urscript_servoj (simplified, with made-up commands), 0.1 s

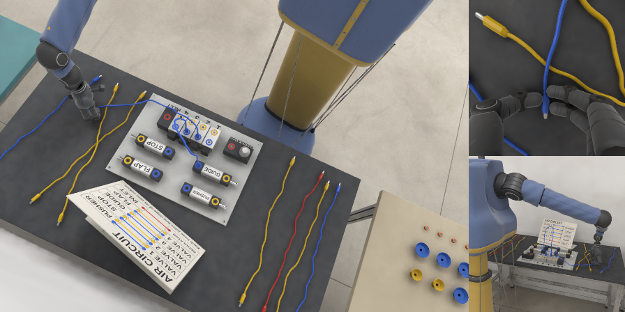R joints 53 60 -74 73 -68 -12 48, 712 -642 2, 0 0 -100, 64 77 0, 8, tips 0 -19 159, 15 9 160, -15 16 160. Torso joints 921. Base. Camera 959 81 1251, -32 -10 -94, -56 82 10
servoj([0.9180, 1.0553, -1.2948, 1.2797, -1.1893, -0.2136, 0.8344])
rq_move(241)
set_thumb([0.000, -0.019, 0.159])
set_index([0.015, 0.009, 0.160])
set_middle([-0.015, 0.016, 0.160])
set_torso([0.921])
set_base([0.000, 0.000, 0.0000])

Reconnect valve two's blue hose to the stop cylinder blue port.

servoj([0.9173, 1.0548, -1.2952, 1.2787, -1.1887, -0.2136, 0.8338])
rq_move(244)
set_index([0.015, 0.004, 0.160])
set_middle([-0.015, 0.017, 0.160])
set_base([0.000, 0.000, 0.0003])
